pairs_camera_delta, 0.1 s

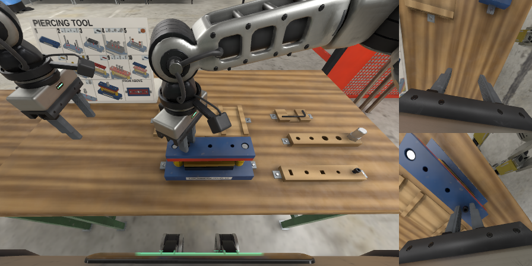R -29 23 357, 2 62 79, -50 69 -53, 20. L -290 -24 365, 0 62 79, 0 79 -62, 62. Base. Head 0 52. Camera 1285, 0 -62 -79

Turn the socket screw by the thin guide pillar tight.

R: position x=+0 y=+0 z=+0 grip=-20 | L: position x=+0 y=+0 z=+0 rotation rx=-0.1 ry=+0.0 rz=+0.0 | base forward=+0 left=+0 turn_left=+0.0
